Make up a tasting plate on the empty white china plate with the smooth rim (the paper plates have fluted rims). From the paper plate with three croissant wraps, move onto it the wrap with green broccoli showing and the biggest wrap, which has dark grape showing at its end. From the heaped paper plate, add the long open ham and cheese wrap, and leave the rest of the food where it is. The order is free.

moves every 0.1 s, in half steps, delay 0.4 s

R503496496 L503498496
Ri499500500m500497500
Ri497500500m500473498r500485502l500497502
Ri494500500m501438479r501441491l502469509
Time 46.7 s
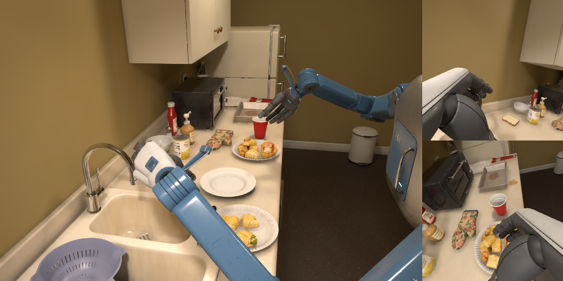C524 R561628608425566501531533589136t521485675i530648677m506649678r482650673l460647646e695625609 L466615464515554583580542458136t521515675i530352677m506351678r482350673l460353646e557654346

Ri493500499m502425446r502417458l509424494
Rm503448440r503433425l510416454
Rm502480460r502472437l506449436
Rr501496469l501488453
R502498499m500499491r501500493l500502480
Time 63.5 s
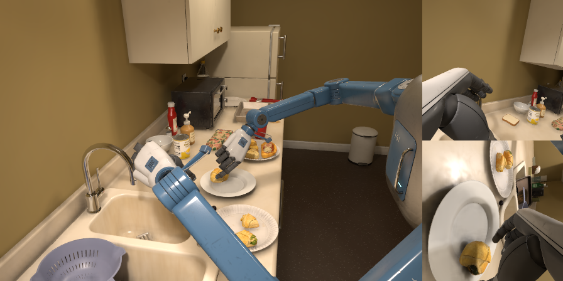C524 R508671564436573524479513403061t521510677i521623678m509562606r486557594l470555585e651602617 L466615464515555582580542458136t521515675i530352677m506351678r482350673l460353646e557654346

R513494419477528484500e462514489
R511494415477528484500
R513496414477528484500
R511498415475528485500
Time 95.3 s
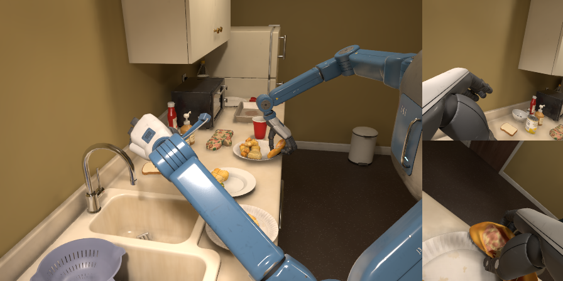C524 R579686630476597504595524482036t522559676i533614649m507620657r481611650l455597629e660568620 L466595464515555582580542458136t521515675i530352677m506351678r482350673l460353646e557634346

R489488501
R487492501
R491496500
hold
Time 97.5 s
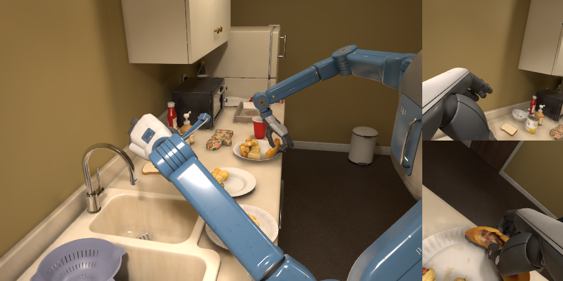C524 R576683631476597504595524482011t528585663i533616649m507620657r481611650l455597629e658568620 L466595464515555582580542458136t521515675i530352677m506351678r482350673l460353646e557634346

R489460496
R478452495
R471448494
R468450493
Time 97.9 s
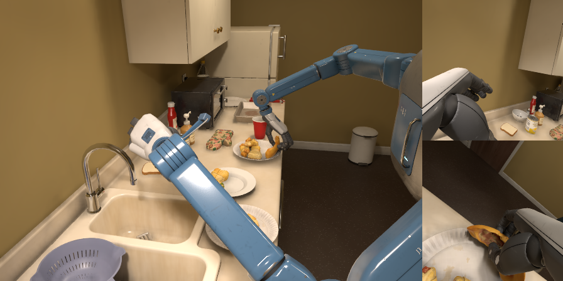C524 R575678631476597504595524482010t528587662i533616649m507620657r481611650l455597629e659567620 L466595464515555582580542458136t521515675i530352677m506351678r482350673l460353646e557634346

R475460494
hold
R499490498
hold
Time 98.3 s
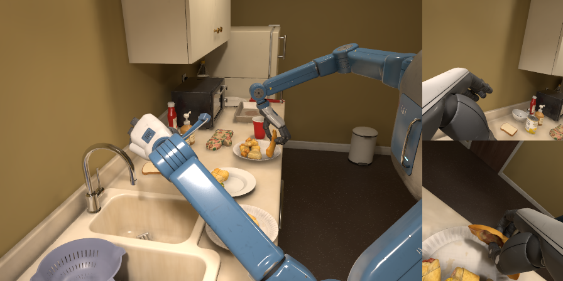C524 R570669630476597504595524482009t529587661i533616649m507620657r481611650l455597629e657565620 L466595464515555582580542458136t521515675i530352677m506351678r482350673l460353646e557634346

hold
hold
hold
R488498479499502498500
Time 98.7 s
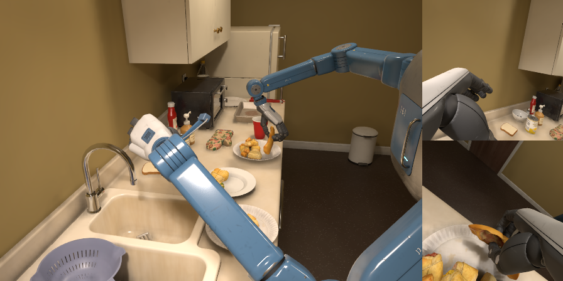C524 R568666630476597504595524482009t529588661i533615649m507620657r481611650l455597629e656565619 L466595464515555582580542458136t521515675i530352677m506351678r482350673l460353646e557634346

R476498458497502499500e455496494
R458500434496502497500
R450498422495502498500
R445500411494502496500
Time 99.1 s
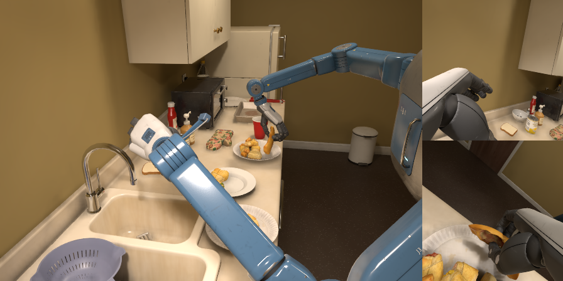C524 R567666629476597504595524481009t529588661i533615649m507620657r481611650l455597629e655565619 L466595464515555582580542458136t521515675i530352677m506351678r482350673l460353646e557634346

R446500413495502498500
R445500411495502498500
R446500413493502499500
R445500411492500497500
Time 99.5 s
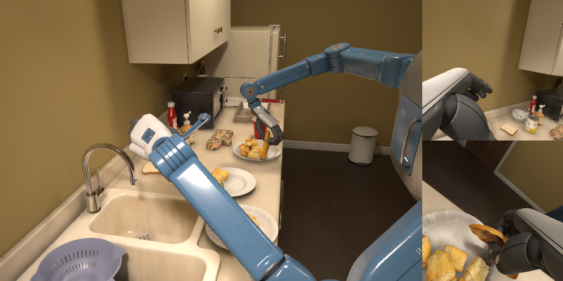C524 R558667615478598502595522479008t529588661i533615649m507620657r481611650l455597629e644565617 L466595464515555582580542458136t521515675i530352677m506351678r482350673l460353646e557634346

R444500414493500499500e419506469
R443498412493502499500
R443498412493502499500
R445500411493502499500
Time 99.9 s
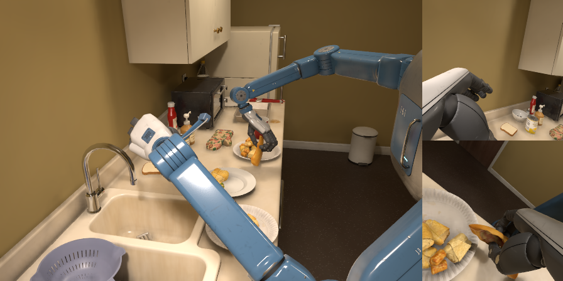C524 R546668597480598498595519477008t529588661i533615649m507620657r481611650l455597629e631567613 L466595464515555582580542457136t521515675i530352677m506351678r482350673l460353646e557634346

R446500413493502499500
R447502414493502499500
R450504417495502498500
R461508430e438514458
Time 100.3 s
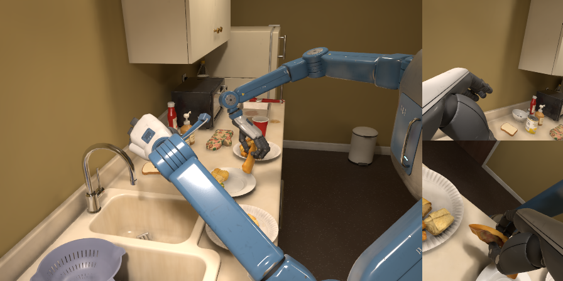C524 R534668580482598494595516475008t529588661i533615649m507620657r481611650l455597629e617568607 L466595464515555582580542458136t521515675i530352677m506351678r482350673l460353646e557634346

R474512448498500501500e453512467
R487518462e466514474
R493524470e475518479
R496530473e477520480
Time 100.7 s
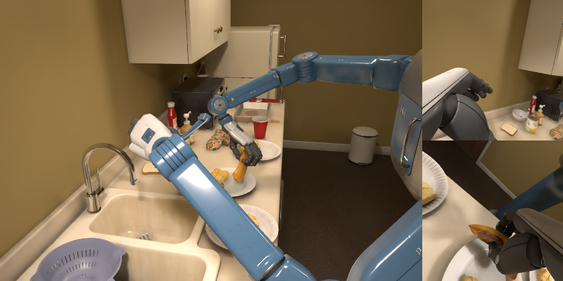C524 R524670563484598491595513473008t529588661i533615649m507620657r481611650l455597629e604571599 L466595464515555582580542458136t521515675i530352677m506351678r482350673l460353646e557634346

R497530475498500501500
R502524477
R509520482
R517514490
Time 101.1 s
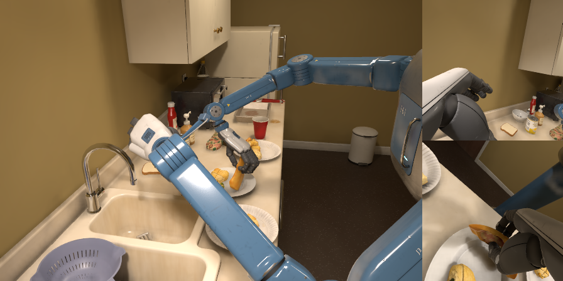C524 R522675557483598491595513473008t529588661i533615649m507620657r481611650l455597629e600573596 L466595464515555582580542458136t521515675i530352677m506351678r482350673l460353646e557634346

R522510494
R524508495
R522508494
R514506496
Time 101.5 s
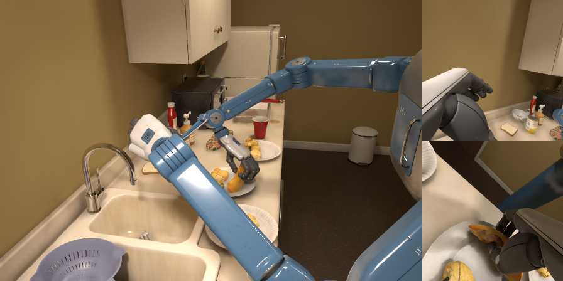C524 R522680553483598490595513473008t529588661i533615649m507620657r481611650l455597629e599576595 L466595464515554582580542458136t521515675i530352677m506351678r482350673l460353646e557634346

hold
hold
hold
hold
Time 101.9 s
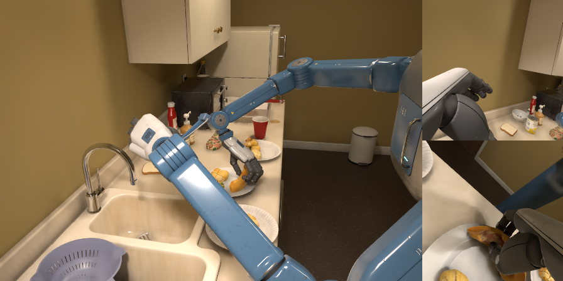C524 R526682552483598490595514473008t529588661i533616649m507620657r481611650l455597629e601577596 L466595464515555582580542458136t521515675i530352677m506351678r482350673l460353646e557634346

hold
hold
R504498500
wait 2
R503498501
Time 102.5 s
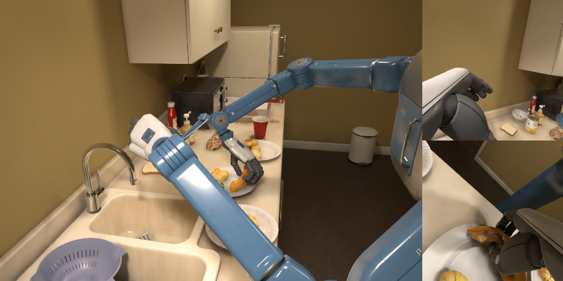C524 R526682552483598490595513473008t529588661i533616649m507620657r481611650l455597629e601577596 L466595464515554582580542458136t521515675i530352677m506351678r482350673l460353646e557634346

hold
R502498499
Rt497490506
Rt497486508
Rt497485508
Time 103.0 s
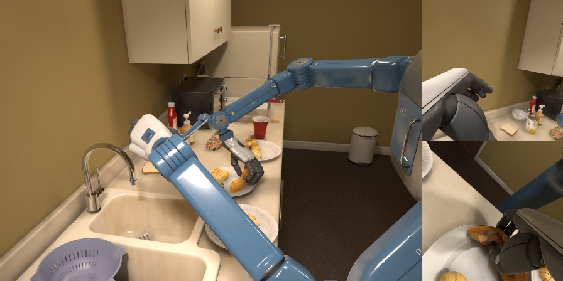C524 R526682553483598490595513473008t529588661i533616649m507620657r481611650l455597629e602577597 L466595464515554582580542458136t521515675i530352677m506351678r482350673l460353646e557634346

Rt497485507
Rt497485506
Rt497486505
Rt498488503
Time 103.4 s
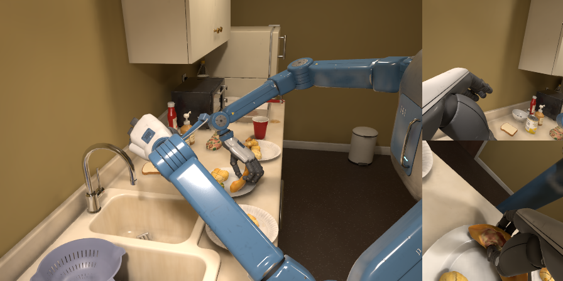C524 R526682553483598490595513473021t526575668i533615649m507620657r481611650l455597629e601577596 L466595464515555582580542458136t521515675i530352677m506351678r482350673l460353646e557634346

Rt499492502
hold
hold
R514494496t500498501
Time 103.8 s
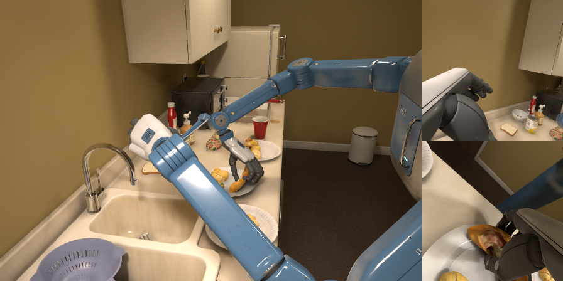C524 R526682553483598490595513473038t522558675i533614649m507620657r481611650l455597629e602577596 L466595464515555582580542458136t521515675i530352677m506351678r482350673l460353646e557634346

R523492493
R530490493
R528488494
R526484494
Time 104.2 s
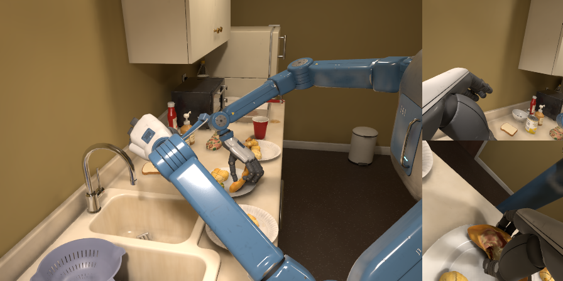C524 R527682553483598490595513473043t522553676i533614649m507620657r481611650l455597629e602577597 L466595464515554582580542458136t521515675i530352677m506351678r482350673l460353646e557634346

R522476494
R515456495
R510438498
R506430499
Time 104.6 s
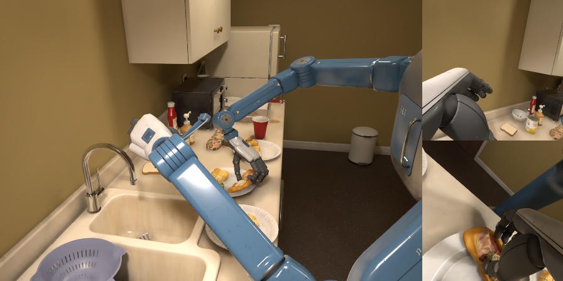C524 R532680552483598490595514473044t522552677i533614649m507620657r481611650l455597629e606575600 L466595464515554582580542458136t521515675i530352677m506351678r482350673l460353646e557634346

R507428501e502468504
R508428507501504502500
R513428518503508505500
R519432535505516511500
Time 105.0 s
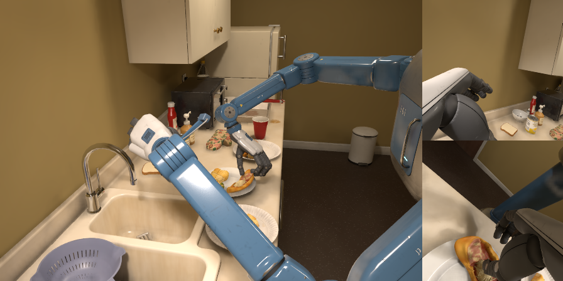C524 R534670551483598490595514473044t522552677i533614649m507620657r481611650l455597629e609571603 L466595464515554582580542458136t521515675i530352677m506351678r482350673l460353646e557634346

R521430550505520515500
R524432557506524517500
R524434557506524517500
R521444550507520514500
